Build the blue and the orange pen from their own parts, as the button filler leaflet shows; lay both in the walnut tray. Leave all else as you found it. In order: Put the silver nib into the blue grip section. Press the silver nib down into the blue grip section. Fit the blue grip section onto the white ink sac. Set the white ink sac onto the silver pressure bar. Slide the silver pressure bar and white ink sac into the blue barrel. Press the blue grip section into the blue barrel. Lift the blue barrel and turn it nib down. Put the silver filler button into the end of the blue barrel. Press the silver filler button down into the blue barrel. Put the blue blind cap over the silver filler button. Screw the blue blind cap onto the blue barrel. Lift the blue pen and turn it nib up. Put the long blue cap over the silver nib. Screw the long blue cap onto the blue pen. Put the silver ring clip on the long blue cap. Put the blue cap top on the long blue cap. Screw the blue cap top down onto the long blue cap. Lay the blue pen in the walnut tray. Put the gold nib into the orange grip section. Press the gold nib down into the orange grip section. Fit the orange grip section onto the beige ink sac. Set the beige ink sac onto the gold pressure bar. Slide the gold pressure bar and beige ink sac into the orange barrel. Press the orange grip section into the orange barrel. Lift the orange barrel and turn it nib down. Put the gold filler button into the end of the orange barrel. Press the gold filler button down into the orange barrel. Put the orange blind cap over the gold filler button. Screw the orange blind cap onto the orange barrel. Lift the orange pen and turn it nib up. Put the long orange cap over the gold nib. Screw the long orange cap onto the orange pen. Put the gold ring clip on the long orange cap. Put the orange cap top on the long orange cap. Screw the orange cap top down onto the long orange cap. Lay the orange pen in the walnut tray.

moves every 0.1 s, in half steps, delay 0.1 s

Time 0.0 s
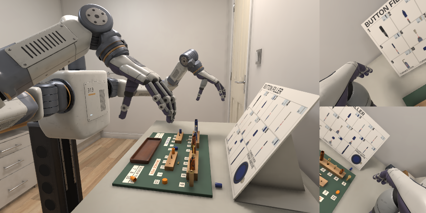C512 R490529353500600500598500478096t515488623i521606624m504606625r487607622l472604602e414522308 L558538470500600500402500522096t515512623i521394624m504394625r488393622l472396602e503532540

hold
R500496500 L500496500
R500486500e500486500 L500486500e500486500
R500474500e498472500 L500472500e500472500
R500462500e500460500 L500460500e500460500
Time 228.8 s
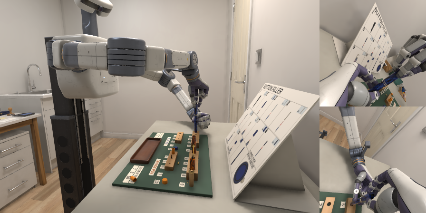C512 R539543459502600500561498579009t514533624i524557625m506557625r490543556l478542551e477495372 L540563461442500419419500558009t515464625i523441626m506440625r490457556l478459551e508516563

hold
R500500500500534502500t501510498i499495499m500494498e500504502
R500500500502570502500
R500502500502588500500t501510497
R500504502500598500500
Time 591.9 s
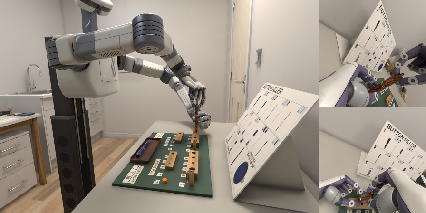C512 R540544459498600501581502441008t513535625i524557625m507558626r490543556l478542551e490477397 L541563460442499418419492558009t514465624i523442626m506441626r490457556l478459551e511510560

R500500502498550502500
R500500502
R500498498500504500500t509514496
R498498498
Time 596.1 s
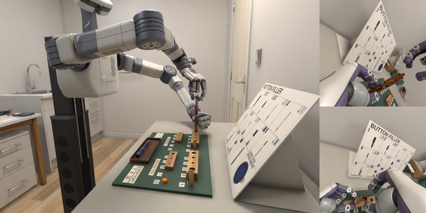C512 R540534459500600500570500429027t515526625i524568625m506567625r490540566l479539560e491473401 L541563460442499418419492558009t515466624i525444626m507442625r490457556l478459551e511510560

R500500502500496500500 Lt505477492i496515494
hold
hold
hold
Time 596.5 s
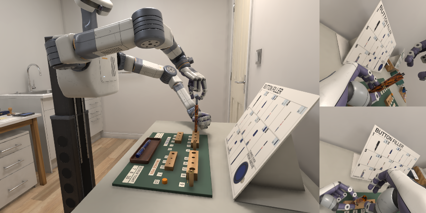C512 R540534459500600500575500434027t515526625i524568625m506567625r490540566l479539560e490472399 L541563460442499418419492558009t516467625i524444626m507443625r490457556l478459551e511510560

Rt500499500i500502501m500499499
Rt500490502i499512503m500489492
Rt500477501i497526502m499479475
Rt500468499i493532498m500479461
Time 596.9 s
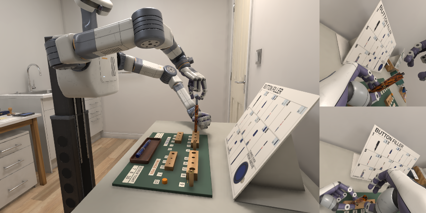C512 R540534459500600500575500434030t515523625i524571627m506564623r490540566l479539560e490472399 L541563460442499418419492558009t516467625i524444626m507443625r490457556l478459551e511510560

Rt500472497i493525496m500489465
Ri494513496m501496478
Rm501499490
Ri499502499m501499494
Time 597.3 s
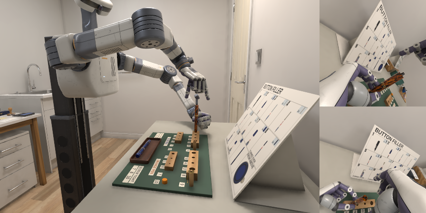C512 R540534459500600500575500434069t515489623i516604624m506543579r490540566l479539560e490472399 L541563460442499418419492558009t516467625i524444626m507443625r490457556l478459551e511510560

Rm500501496 Lt503476491i496514494
hold
R499500496500496500500t500514501i500492501
R496498485500486500500t500516500i500488501e490488474
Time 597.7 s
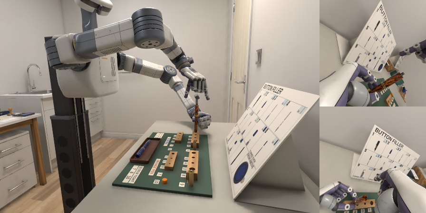C512 R540534459500600500575500434070t515488623i515603625m506543575r490540566l479539560e490472399 L541563460442499418419492558009t516467625i523444626m507443625r490457556l478459551e511510560

R490498472500472500500t500514497i500490500
R484500457500450500500t500510492
R481508449500434500500t501512484i500493489
R481514447502424500500t501510486i500490483e441508390
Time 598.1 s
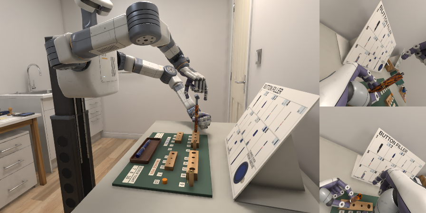C512 R538533454500600500587500451046t515506621i515590626m506544574r490540566l479539560e486471389 L541563460442499418419492558009t515467625i522444626m507443625r490457556l478459551e511510560

R481522451502420500500t501511490i501490483e436514398
R482526455500420500500t500510496i501491491e433520405
R484534459500420500500t500506499i501490498e435526418
R487540464500420500500i500495500e443526435 Li499513495
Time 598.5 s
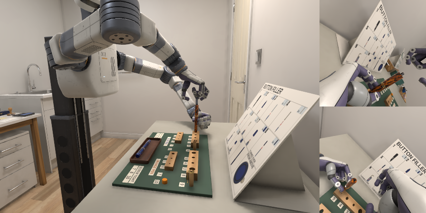C512 R534538443500600500600500505025t516521607i516577608m506544574r490540566l479539560e474473368 L541563460442499418419492558009t515467625i522444626m507443625r490457556l478459551e511510560

R488544468500422500500i501495500e456522455
R492544475502426500500e471512474
R495544481502432500500e488510488
R498544486500440498500
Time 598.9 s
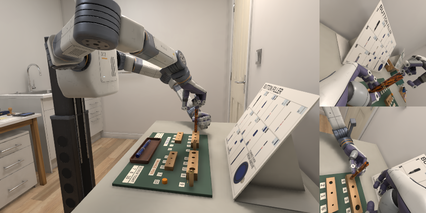C512 R531547437499600500582501558019t516523607i517569608m506544574r490540566l479539560e464477358 L541563460442499418419492558009t516467625i524444626m507443625r490457556l478459551e511510560

R497552490500444498500t500503499i500496499m500500498r500500498l500500499
R497546493500460500500t500499500i500499500m501500500r500499500l501500500
R499534496500478500500t500503499i500497499m500500499r500500499l500500499
R498518500500490500500t501501500i500502500m500500501r500500501l500500501
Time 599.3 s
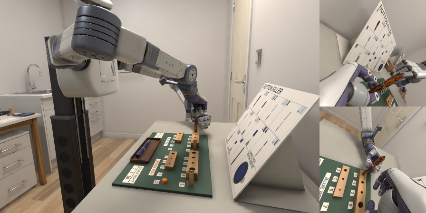C512 R531556434500600500555500584016t516525606i517567607m506544573r490540565l479539559e464484357 L541563460442499418419492558009t516467625i524444626m507443625r490457556l478459551e511510560

hold
hold
hold
R499498482l501500500
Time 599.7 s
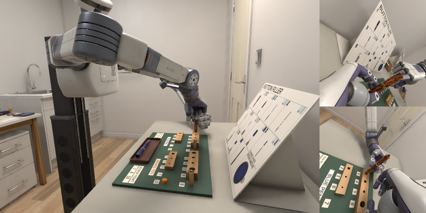C512 R531558434500600500551500586015t517526606i517568607m506544574r490540566l478539560e464487358 L541563460442499418419492558009t516467625i524444626m507443625r490457556l478459551e511510560

R494496459
R489496426500498500500
R484496401e440502457
R482498384500498500500e433502458
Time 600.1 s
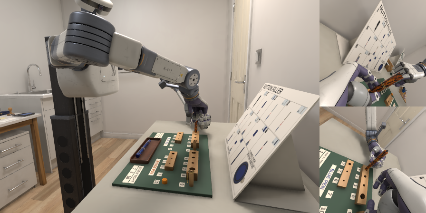C512 R529558426500600500550500586016t517526606i517569607m506544574r490540566l479539560e459488353 L541563460442499418419492558009t516467625i524444626m507443625r490457556l478459551e511509560

R481500378e431510462
R479506378500496500500e436514468
R480510376e439508473
R480514376
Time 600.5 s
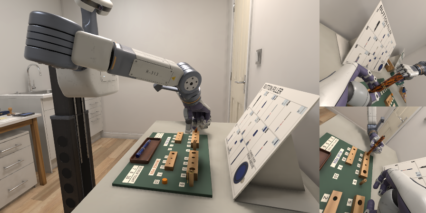C512 R525558398500600500549500587016t517526606i517569607m506544574r490540566l479539560e441489344 L541563460442499418419492558009t516467625i524444626m507443625r490457556l478459551e511510560

R481516382500496502500
R483520392
R485526407498498500500
R489532426498498500500
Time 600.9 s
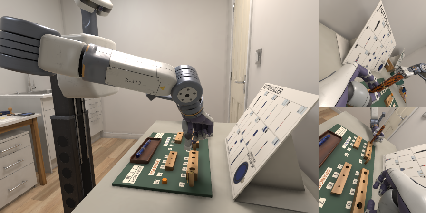C512 R521561376500600501547499588016t517526606i517569607m506544574r490540566l479539560e435492342 L541563460442499418419492558009t516467625i524444626m507443625r490457556l478459551e511510560

R491534448e502508500
R496528471
R500518486
R501508496
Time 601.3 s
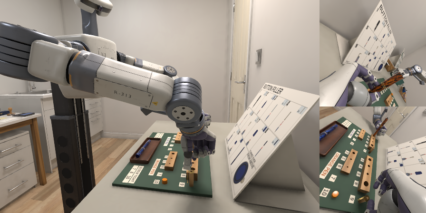C512 R519568364500600500546500589016t517526606i517569607m506544574r490540566l479539560e434494342 L541563460442499418419492558009t516467625i524444626m507443625r490457556l478459551e511510561

hold
R500500500
hold
hold
R500504500
